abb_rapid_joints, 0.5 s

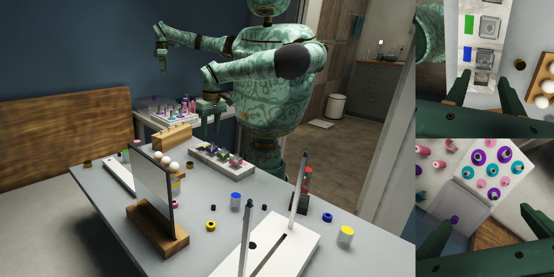R joints 118 88 -97 111 141 -128 94, 377 -465 1056, -1 0 -100, 42 91 0, 110. L joints 103 36 -107 116 113 -90 24, 416 131 925, 1 0 -100, 99 12 1, 45. Torso joints 313. Base. Camera 853 869 1275, -46 -79 -41, -87 49 2
T_ROB_R: MoveAbsJ [117.6,87.9,-96.6,111.2,141.5,-127.9,94.4], vmax, fine, tool0;
T_ROB_R: g_MoveTo 110.0;
T_ROB_L: MoveAbsJ [102.5,35.7,-106.5,116.4,113.2,-90.3,24.5], vmax, fine, tool0;
T_ROB_L: g_MoveTo 44.7;
Set_torso [313.1];
Set_base [0.0,0.0,0.0];

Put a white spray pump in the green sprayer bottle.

T_ROB_L: MoveAbsJ [100.9,17.4,-99.3,96.8,121.3,-97.6,-4.7], vmax, fine, tool0;
